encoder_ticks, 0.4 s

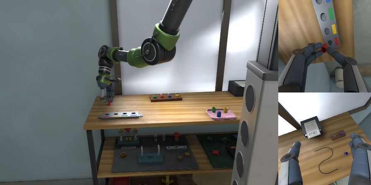R joints 2 -3 106 43 -64 70, 605 -174 203, 71 -6 -71, -9 -100 0, 126, tips 0 -75 146, 12 74 147, -12 74 147. L joints 53 23 64 -30 -103 -65, 358 644 87, 12 -2 -99, -98 17 -12, 9, tips 0 13 145, 12 -14 147, -12 -11 147. Torso joints 736. Base. Camera -615 285 494, 92 18 -34, 18 -98 -3
2068,2013,3253,2538,1325,2849,126,0,-75,146,12,74,147,-12,74,147,2645,2314,2781,1711,877,1307,9,0,13,145,12,-14,147,-12,-11,147,736,0,0,2048

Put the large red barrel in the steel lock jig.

2068,2013,3253,2538,1325,2849,126,0,-75,146,12,74,147,-12,74,147,2676,2342,2687,1766,862,1481,6,0,12,145,12,-13,145,-12,-10,146,736,0,0,2048
